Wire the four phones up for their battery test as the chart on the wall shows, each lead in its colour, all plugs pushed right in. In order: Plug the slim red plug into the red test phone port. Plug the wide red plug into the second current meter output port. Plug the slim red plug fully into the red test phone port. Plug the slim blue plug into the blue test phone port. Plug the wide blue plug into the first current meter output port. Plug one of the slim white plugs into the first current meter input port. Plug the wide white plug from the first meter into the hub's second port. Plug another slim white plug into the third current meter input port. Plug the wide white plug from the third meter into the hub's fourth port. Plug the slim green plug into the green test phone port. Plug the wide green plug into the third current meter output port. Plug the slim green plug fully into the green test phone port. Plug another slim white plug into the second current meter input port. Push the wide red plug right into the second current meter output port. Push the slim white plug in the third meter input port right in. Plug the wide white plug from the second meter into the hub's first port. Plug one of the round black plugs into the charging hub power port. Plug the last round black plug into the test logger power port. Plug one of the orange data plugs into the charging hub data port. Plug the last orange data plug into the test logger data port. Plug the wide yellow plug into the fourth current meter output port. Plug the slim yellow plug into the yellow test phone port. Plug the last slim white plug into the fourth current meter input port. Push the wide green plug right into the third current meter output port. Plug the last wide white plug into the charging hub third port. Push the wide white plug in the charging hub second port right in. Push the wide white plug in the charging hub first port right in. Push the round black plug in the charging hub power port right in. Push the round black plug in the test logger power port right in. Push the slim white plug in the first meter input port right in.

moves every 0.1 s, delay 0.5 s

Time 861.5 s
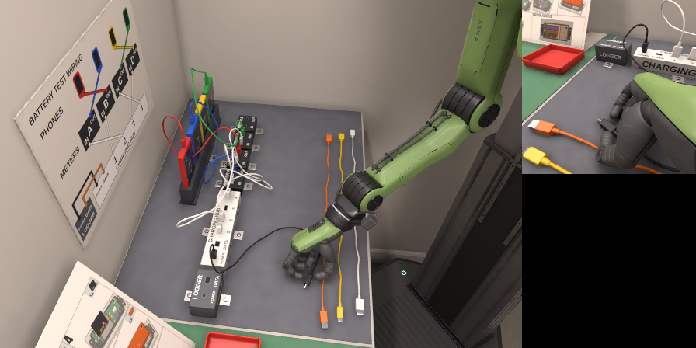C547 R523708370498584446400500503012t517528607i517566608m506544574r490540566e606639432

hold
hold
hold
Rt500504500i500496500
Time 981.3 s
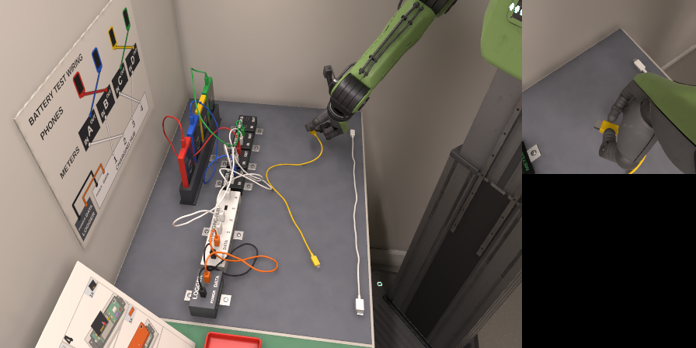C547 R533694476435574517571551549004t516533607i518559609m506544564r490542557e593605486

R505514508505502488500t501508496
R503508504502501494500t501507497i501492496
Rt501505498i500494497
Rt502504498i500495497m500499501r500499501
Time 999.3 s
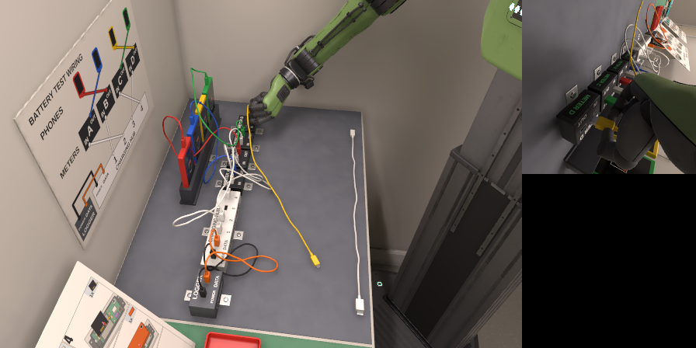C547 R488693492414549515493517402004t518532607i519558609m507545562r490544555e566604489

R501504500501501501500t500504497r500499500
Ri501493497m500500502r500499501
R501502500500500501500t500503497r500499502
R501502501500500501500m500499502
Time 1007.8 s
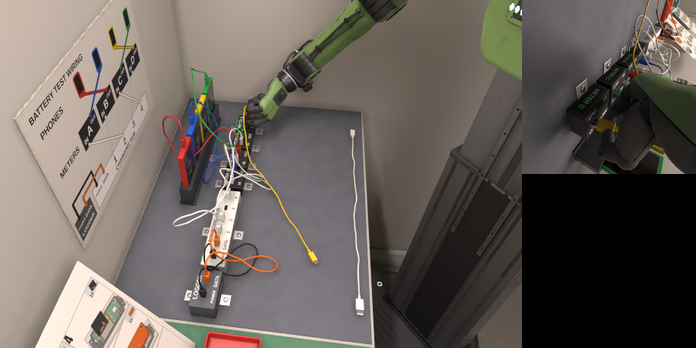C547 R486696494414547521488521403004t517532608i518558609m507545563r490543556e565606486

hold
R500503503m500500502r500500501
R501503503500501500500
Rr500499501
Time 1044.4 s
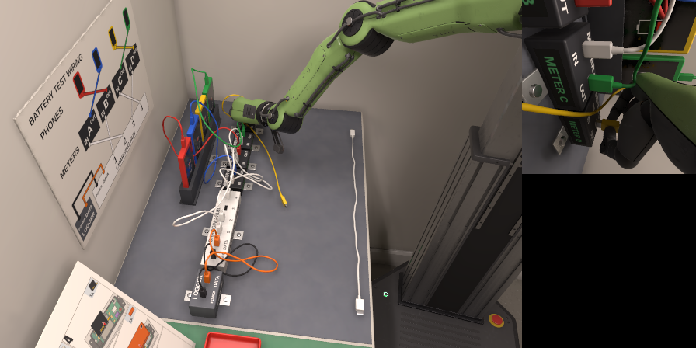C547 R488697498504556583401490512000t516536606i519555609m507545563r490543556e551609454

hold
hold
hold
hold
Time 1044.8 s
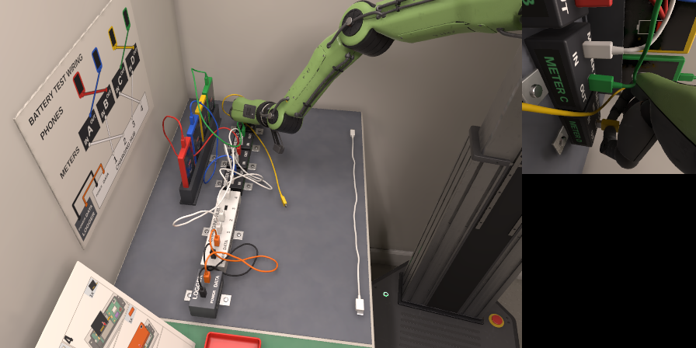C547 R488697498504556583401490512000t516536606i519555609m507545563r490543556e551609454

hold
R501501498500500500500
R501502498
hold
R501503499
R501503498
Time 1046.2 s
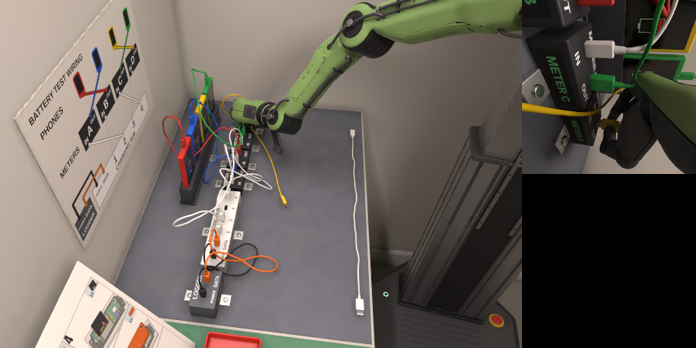C547 R488697499505556583401489513000t516536606i518556609m507545563r490543556e551610454

R502504498
R502504498500500499500
hold
hold
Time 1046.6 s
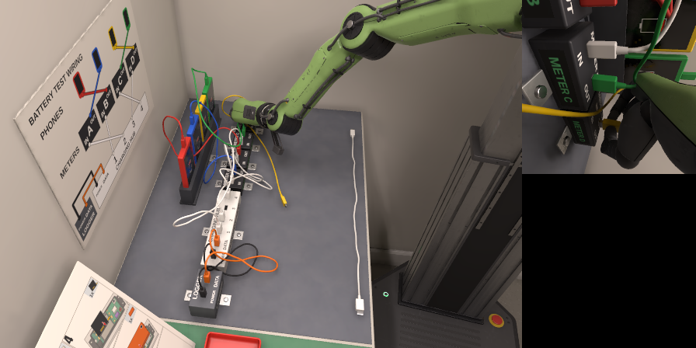C547 R488698498505557582401490513000t516537606i518556609m507545563r490543556e551611453

R502503497
R502503496500500500500
hold
R501504496
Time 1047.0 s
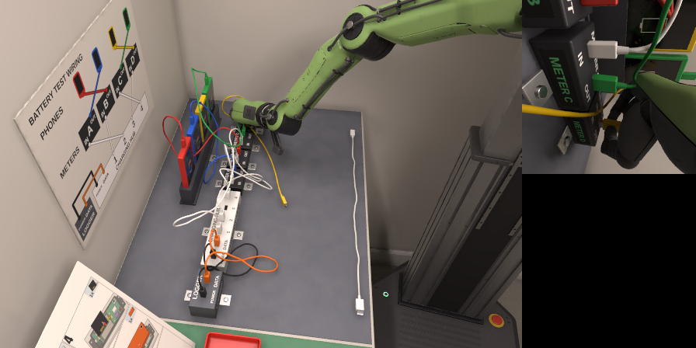C547 R488698498505556582401490513000t516537606i518556609m507545563r490543556e551611453

R502505496
R502505496499500499500
R501506496
hold
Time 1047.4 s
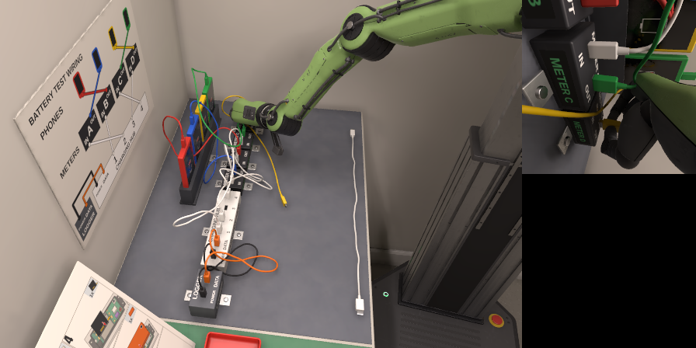C547 R488698498505556583402489514000t516537606i518556609m507545563r490543556e551611453

R502506496
R502506497500500499500
hold
R502506496
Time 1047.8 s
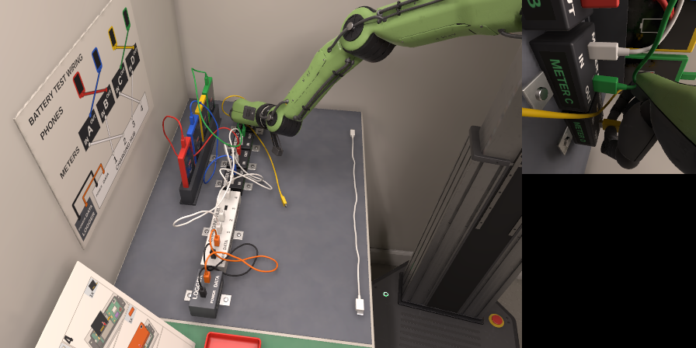C547 R488698498506556583402489514000t515537606i518556609m507545563r490543556e551612452

R502505497500500499500i505478484
hold
hold
hold
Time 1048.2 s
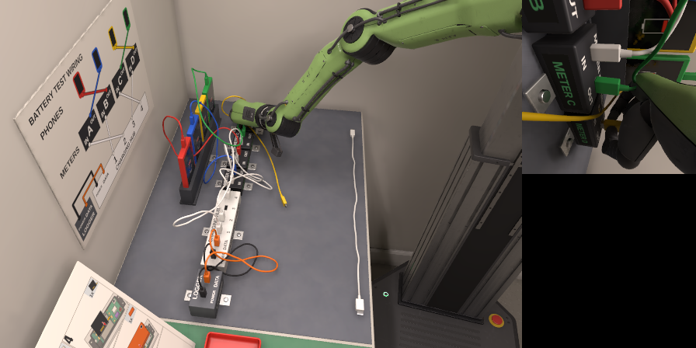C547 R488699498506556582402489515000t514537606i518556609m507545563r490543556e551613452

hold
hold
hold
hold
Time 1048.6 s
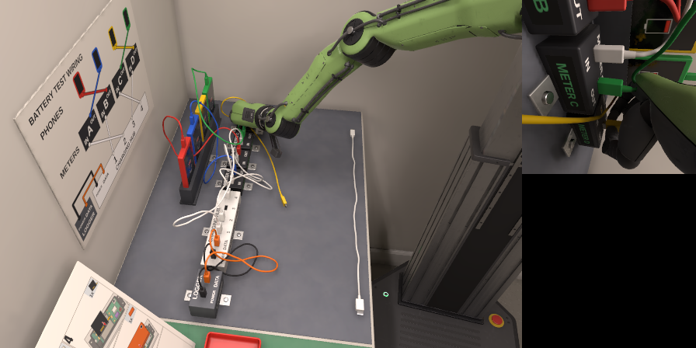C547 R488699498507556582402490515000t514537605i518556609m507545563r490543556e551613451

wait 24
R499501500500500500500
hold
hold
hold
hold
R499501500500500500500
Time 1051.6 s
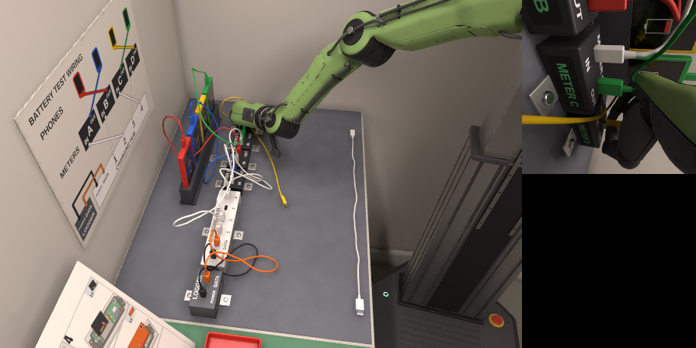C547 R488699498507556582402490515000t514537605i519556609m507545563r490543556e551613451

hold
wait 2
R501502498t506520488i505480484
R503503497t505513493i503487490m500500503r500499503
R502503497500500499500t504502499i501498496m500498507r500497506
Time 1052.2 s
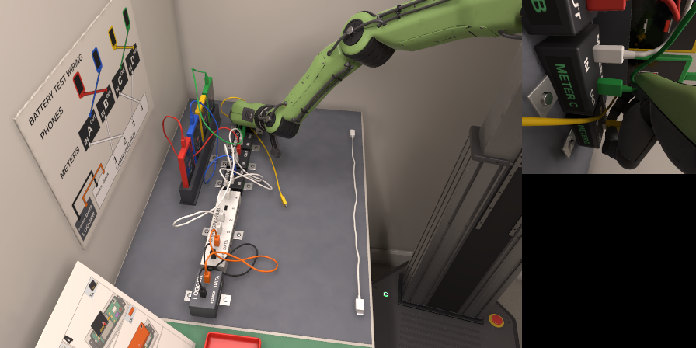C547 R488699498507557582402489515000t514537605i519556609m507545563r490543556e551613451

R502502497t504496501i500505498m500499507r500498506
Rt503494502i499505499r500499507
R501500499i499505499m499500504r500500506
R501496500500498500500r500500504
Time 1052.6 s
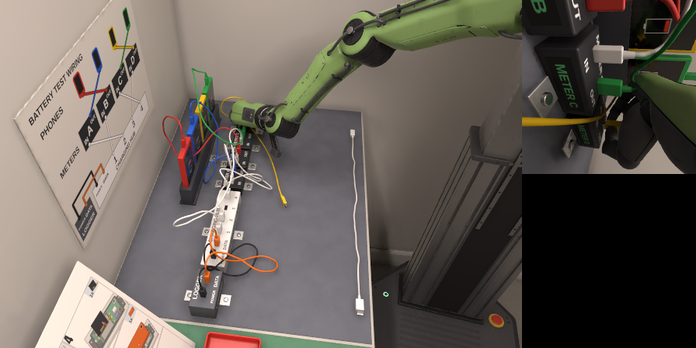C547 R488699498507556582402489516000t514537605i518556610m507545563r490543556e551613451

R502493502500497500500t501497501i500501500m500500502
R501492504500497500500t500499500i500499501m500500502
R501493504500497500500t500501500m500500502
R501495502i500499500
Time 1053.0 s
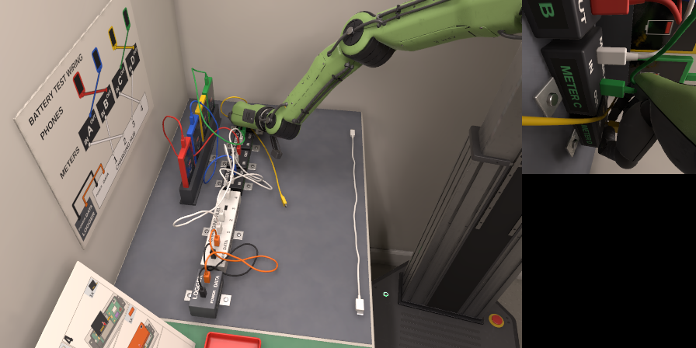C547 R488700497507557582402490516003t517534606i518561608m507543570r490540564e552613451

Rt500501500
hold
Rr500500499
hold
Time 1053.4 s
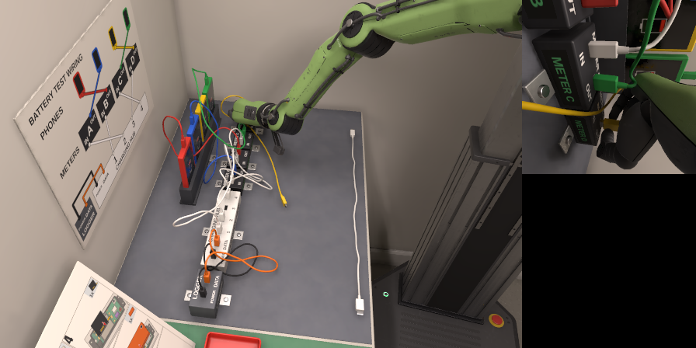C547 R489698499504557582401490512006t518531607i518562608m506543573r490540566e551610454

hold
hold
R500500501500500500500r501500500
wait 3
Rr500499501
hold
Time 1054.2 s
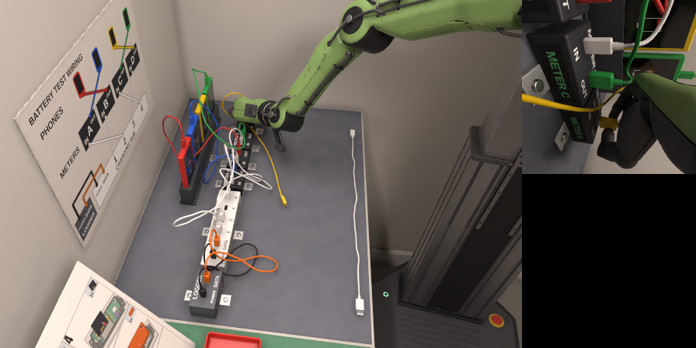C547 R489697499503557582401490511005t518533607i518562608m506543574r490540566e551608455

hold
Rr499500500
hold
hold
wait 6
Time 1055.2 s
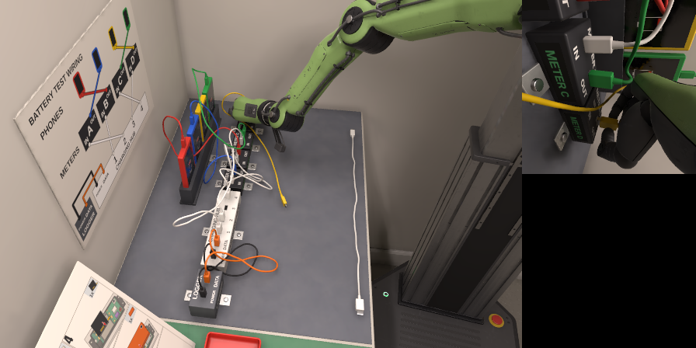C547 R489697499504557582401490511005t518533607i518562608m506543574r490540566e551608455

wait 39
R500499501
R500499502
Rr500501500
R499499501
hold
hold
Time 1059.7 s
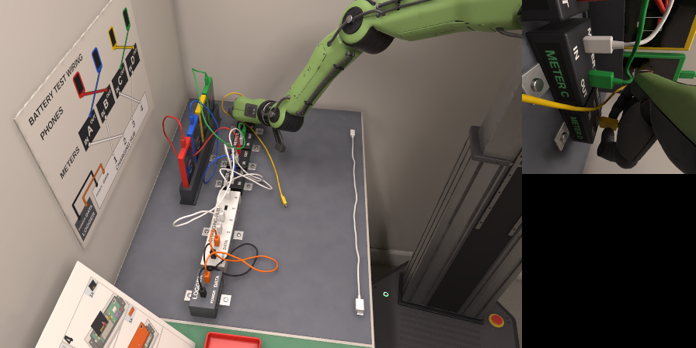C547 R489697499504557582401490511005t518533607i518562608m506543574r490540566e551608455

hold
Rt500504500i501495500
hold
Ri501495500
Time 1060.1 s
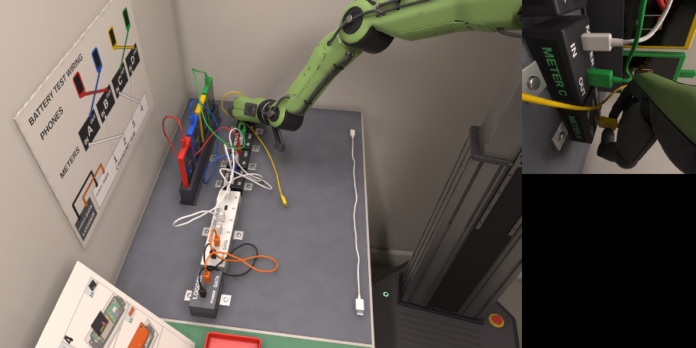C547 R488697500503557582401490511005t518533607i518562608m506543574r490540566e551608455

Rt500502500i500495500
Rt500502498i500495498r500500499
Rt501510493i502488493m500500498r500500497
Rt502519488i504482487m500500497
Rt503520487i505481486m500500497r500500497
Rm500500497r500500497
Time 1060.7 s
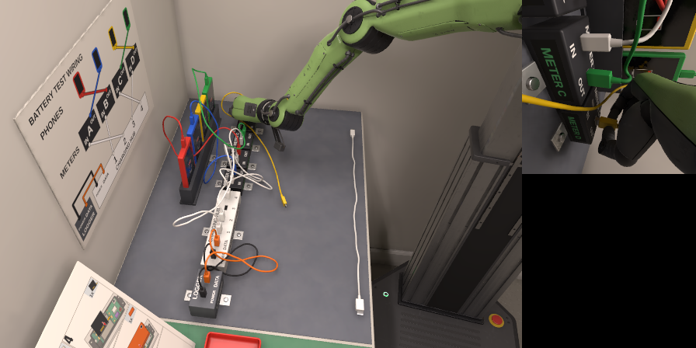C547 R488697500503557582401490511000t518536607i519558608m506543574r490541566e551608455

Rm500500497
Ri505480486m500500497r500500497
Rt503520487m500500497r500501497
hold
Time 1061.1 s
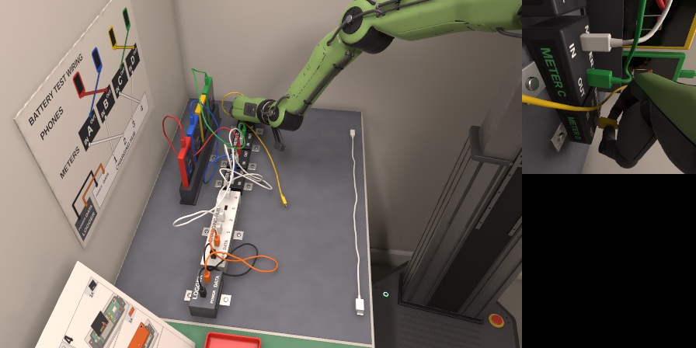C547 R488697500503557582401490511000t518536606i519556608m506543572r490541564e551608455

Rm500500497r500501497
hold
R500500499
R500500497t503521486m500501498r500501499
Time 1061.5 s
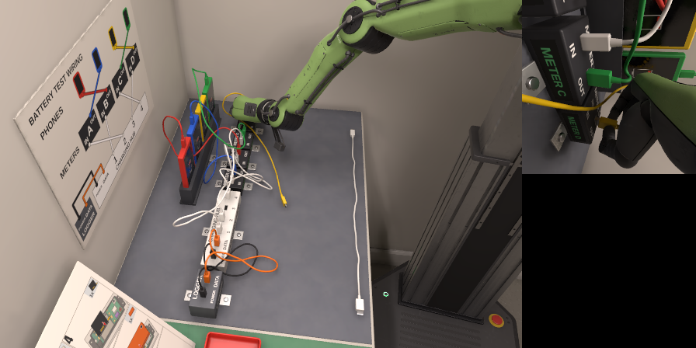C547 R488697500503557582401490511000t518536606i519556608m506543568r490541561e551608455

hold
R500501496
R500502496
R500502495
R500503496
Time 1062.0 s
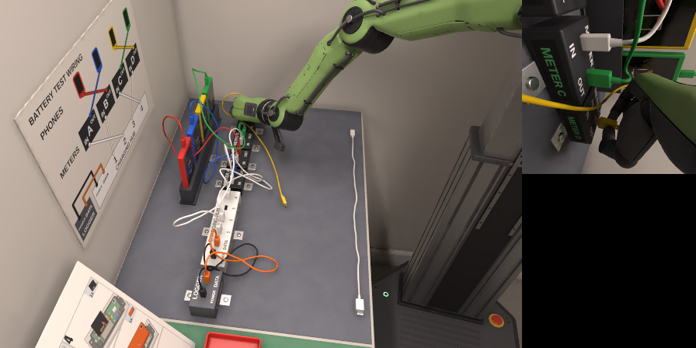C547 R488697500503557582401490511000t518536607i518556609m506543565r490542557e551608455

hold
R501504497
hold
R501505497499500499500
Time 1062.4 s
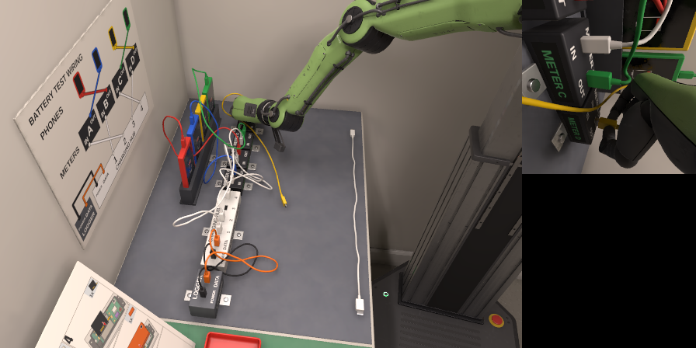C547 R488697499503557582401490511000t517537607i518556609m506544563r490543556e551608455

hold
R501506497499501499500
Ri505478484m500501499
R501506497
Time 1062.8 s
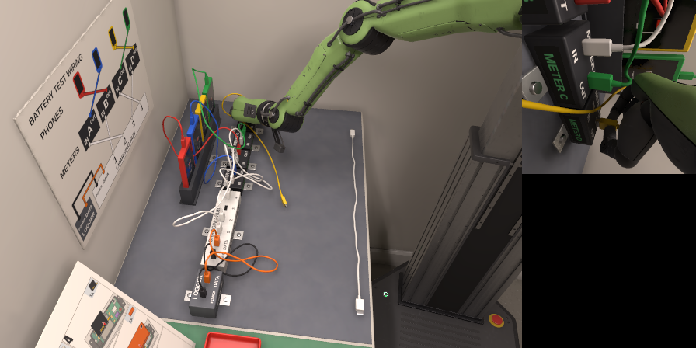C547 R488697499504557582401490511000t516537606i518556609m506544563r490543556e551609455

hold
hold
hold
R502504497
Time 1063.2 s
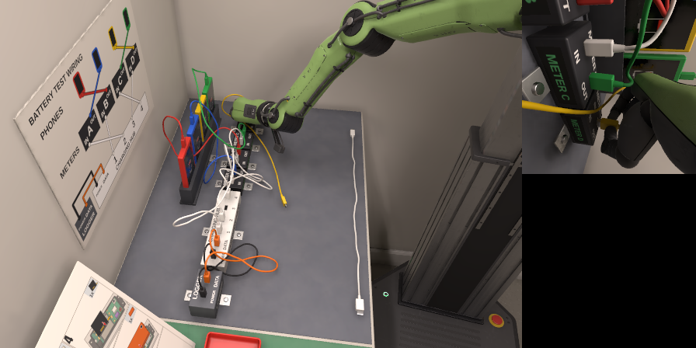C547 R488697499504557582401490512000t515537606i518556609m506544563r490543556e551610454

R502504496
R501504496
R501505495
hold
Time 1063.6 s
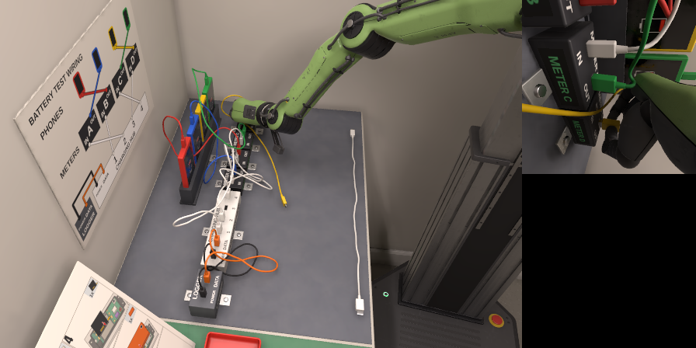C547 R488698499505557582401490512000t515538606i518556610m506545562r490543556e551610453

R502506496
hold
R502506497499501499500
hold
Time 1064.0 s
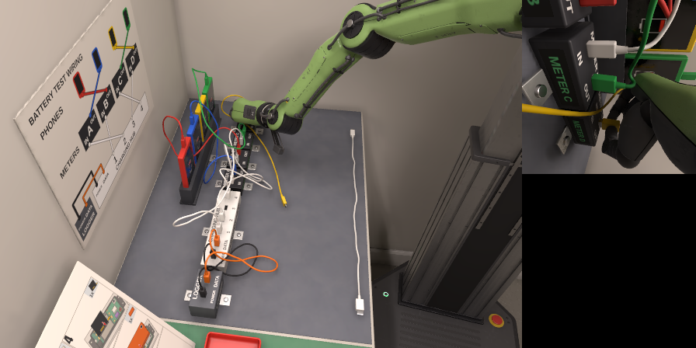C547 R488698498505557582401490513000t515538606i518556610m506545562r490543556e551610454

R502507496
hold
hold
hold
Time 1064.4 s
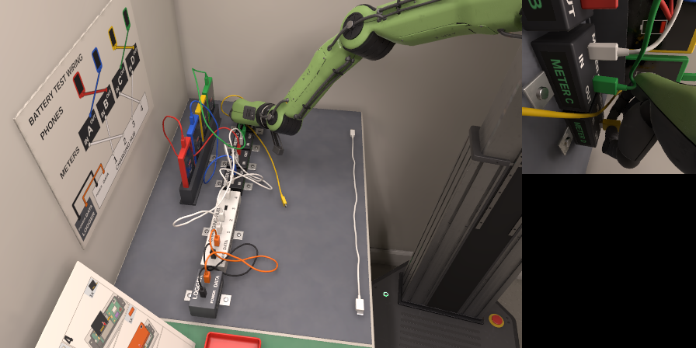C547 R488698498505557582401490513000t514538606i518557610m506545562r490543556e551611453

hold
R501503498t506518489i505480485m500500501
R501502499t505509495i503489491m500499505r500499504
R500502499500499499500t504499499i501500496m500497508r500499505
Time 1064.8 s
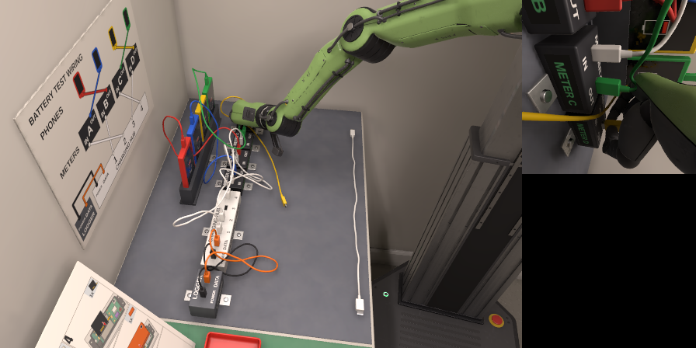C547 R488699498506557582401490514000t514538605i518557610m506545562r490543556e551612452

R500501499t503495501i498504498m500499508r500497507
R499497497500497498500t503494501i494506499m500500506r500498508
R500491498502495498500t501495502i496505500m500501506r500499508
R500487499502494498500t500498501i498502500r500500503
R501487500502495498500i500499500m500500502
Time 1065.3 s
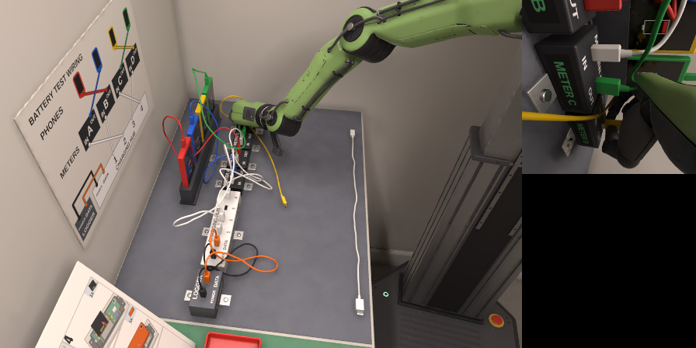C547 R488699498505557582401490513000t515538605i523556609m506544565r490542558e551612452

R501489502502496498500t500501500
R501491503502497499500i500499500r500500499
R500495502
hold
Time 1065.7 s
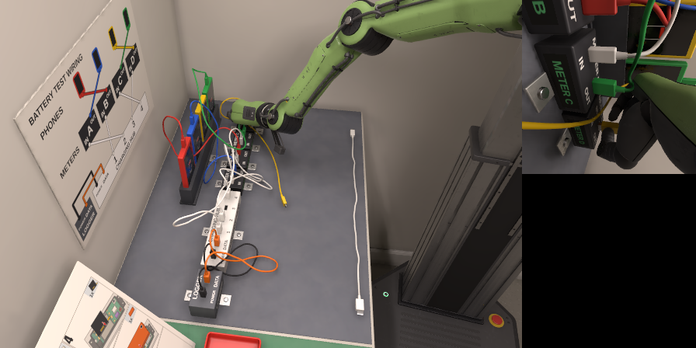C547 R488697497503556583401492508005t518532607i518562608m506543574r490540567e551609454

hold
R501499501
R501499502
R500499503
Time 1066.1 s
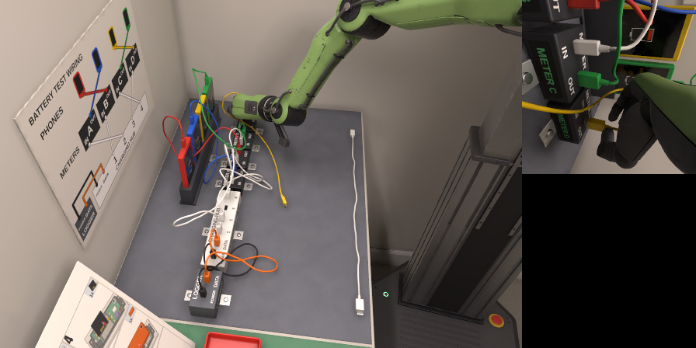C547 R488692498499554584400494502004t518533607i518561608m506543575r490540566e549602458

R500499503
R501499502
hold
hold
hold
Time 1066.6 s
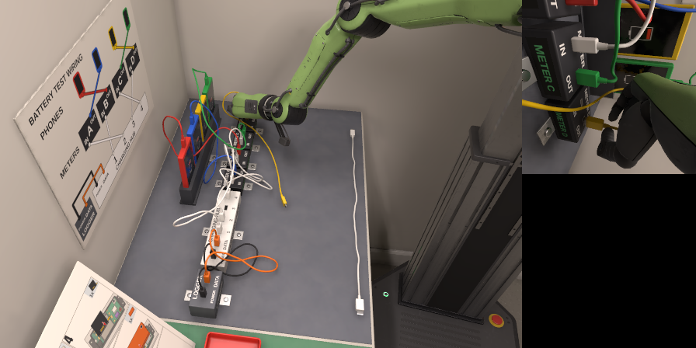C547 R488692498499554584400494502004t518533607i518561608m506543575r490540566e549602458

Rt500503500i501496500
Rt500504500i501495500
R500500500
Ri500495500
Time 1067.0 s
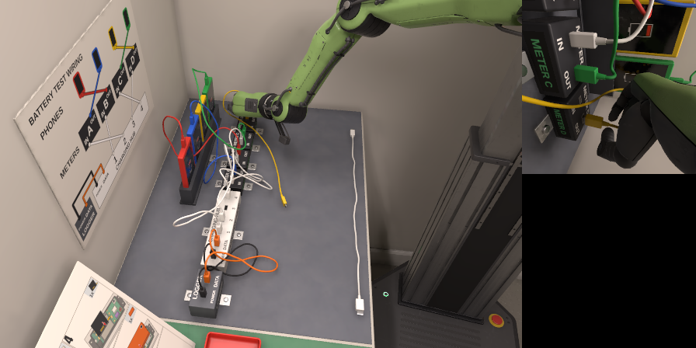C547 R488692499499554584400494502004t518533607i518561608m506543575r490540566e549601458

Rt499502499i500495500
Ri500495500
Rt500502500i500499500
Rt501501499i501497498m500500499
Rt501503498i501495497m500500498r500501498
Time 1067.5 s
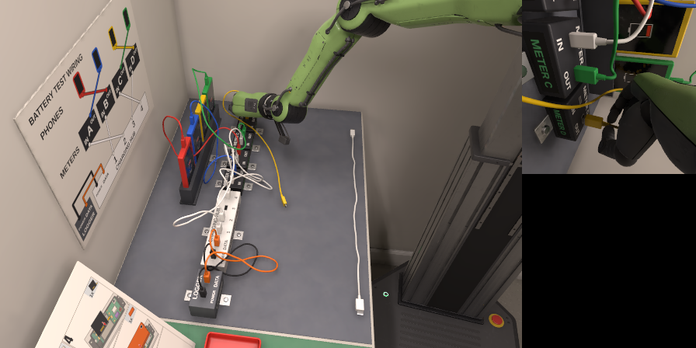C547 R488692499499554584400494502000t518536607i519557608m506543575r490540566e549602458

Rt501503498m500500497r500500497
Rm500500497
Rm500500497r500500497
Rr500501498
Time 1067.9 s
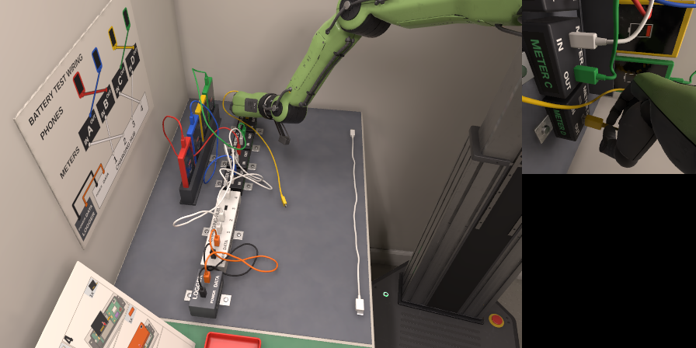C547 R488692499499554584400494502000t517537607i519554609m506543575r490540566e549602458

hold
R500501499
R499502499
R499503499
R500504498t501504498i501496498
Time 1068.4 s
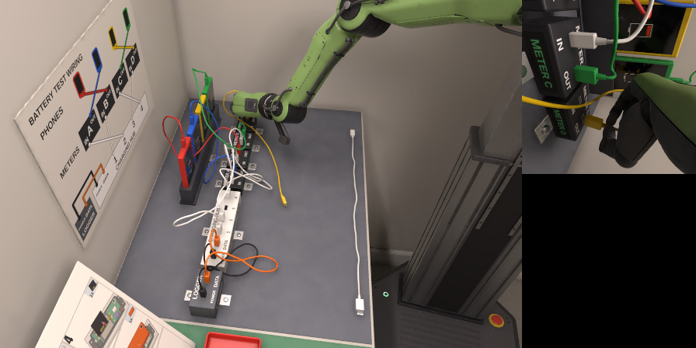C547 R488692499499554584400494502000t518537606i519552608m507543570r490540562e549602458

R500504498500500500500i501495497
R500503498t501506497m500500499
R500504497499500500500i501494496r500500499
R500504497
R500505496t502508496i502492495m500500498r500500498
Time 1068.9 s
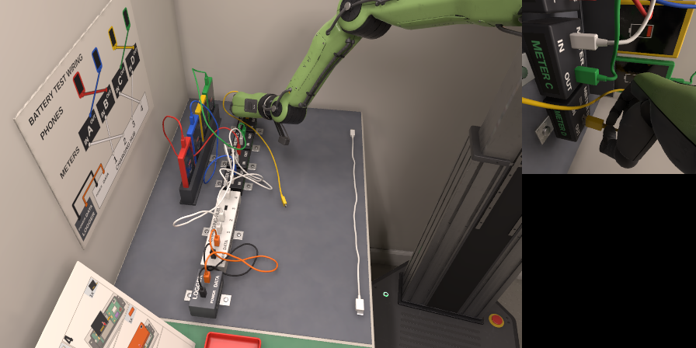C547 R488692499499554584400494503000t517537606i519552608m507543570r490541562e550602458

R500506496500500499500
hold
Rt500509495i499490494m500501499r500501499
R501504499499500500500
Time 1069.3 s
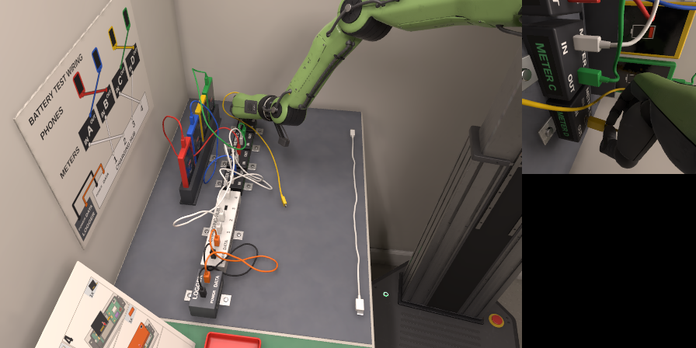C547 R488693499500554584400494503000t517537606i519553608m507543569r490541562e550603457

Rt501511494i499490494m500501498r500501499
hold
Rt503512494i502488493r500500499
R501502501
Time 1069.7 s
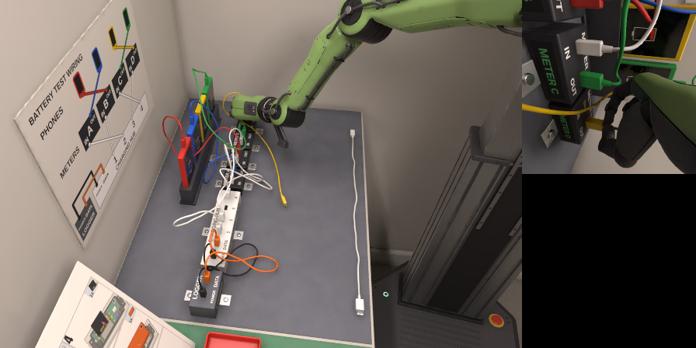C547 R488693498500554584400494504000t519537606i523553608m507543567r490541560e550604457

R501503501t503513493i503487492m500500499r500500498
R501504501500501499500
R502505501t503514492i503486491m500500498r500501498
hold
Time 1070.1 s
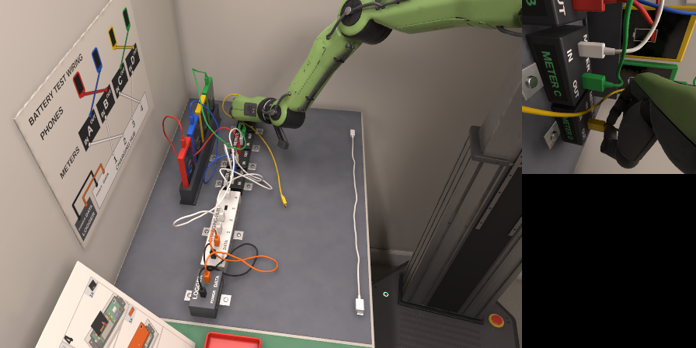C547 R488694497500554584400494504000t516537606i519553608m507545566r490542559e550604457

hold
R500503501
R500502501499499500500t503510494i502490494m500500502r500499502
R499501500t502503498i501499498m500499505r500498506
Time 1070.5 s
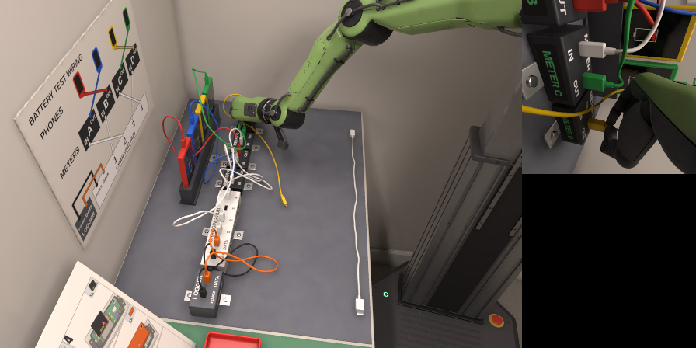C547 R488694497501554584400495504000t516537606i519553608m507545565r490542557e550605457

R498500498t501498500i499505500m500499509r500498506
R499498494500498499500t501497500i499507500m499501507r500499506
R499496491500497499500t501496501i499507501m499500506r500499505
R502494490i499504501m500500502
R508496489500499500500i499500500m500500501
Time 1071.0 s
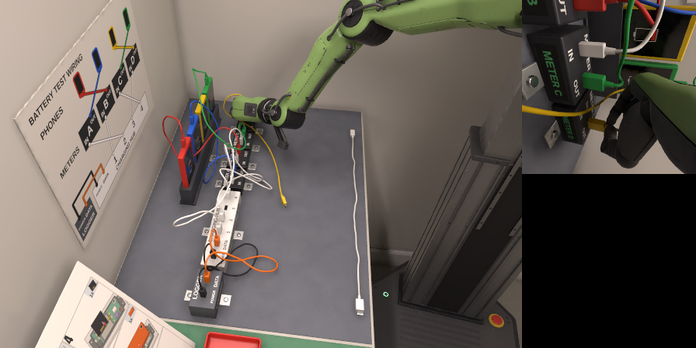C547 R488694497500554584400494504000t516537606i519553608m507545563r490543556e550605457

R515498490i500499500m500500501
R519500492500501500500
R514501496
hold
